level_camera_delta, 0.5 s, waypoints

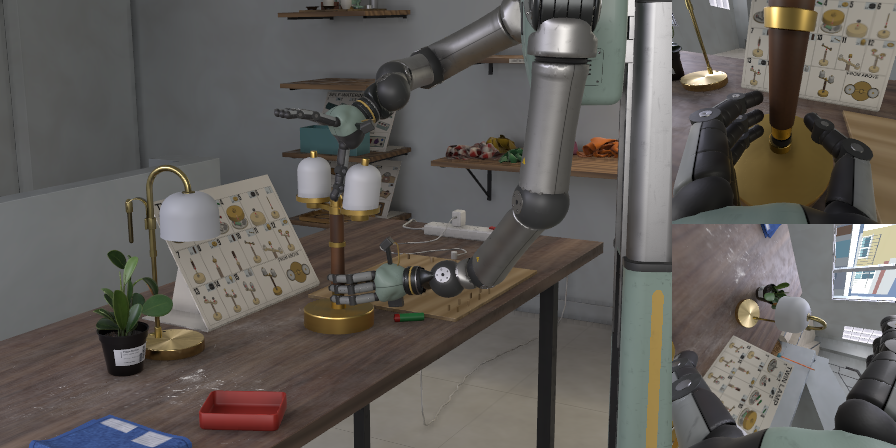R -67 279 1930, -76 51 -40, -45 -86 -24, 126, tips 0 -103 125, 23 101 130, 0 101 130, -23 101 130. L 0 565 2035, -93 12 35, 35 0 94, 47, tips 0 33 145, 23 -32 147, 0 -32 147, -23 -32 146. Base. Camera 653, 0 21 98, 100 2 0

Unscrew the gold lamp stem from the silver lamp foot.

R582498561500507500500t500501501i500501500m500501500r500501500 L501499500500500500499t500500500i500500500m500500500r500500500 B500500500
